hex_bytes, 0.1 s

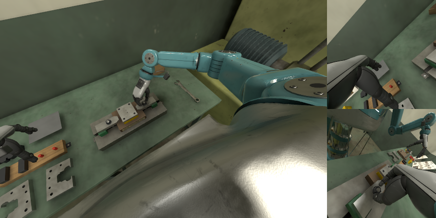R -106 482 330, 0 100 0, -66 0 -75, 14, tips 15 26 124, 15 68 126, 7 43 74. L -458 389 89, 0 100 0, 55 0 -83, 96, tips 15 12 123, 21 -106 124, 4 -106 125. Base. Head -34 59. Camera 1440, 0 86 51, 100 0 0

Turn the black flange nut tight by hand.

8017FE8067FF7FA59CD747FE7EE806800800800800800800800800800800800800000800800800800800800800800800800800800800800
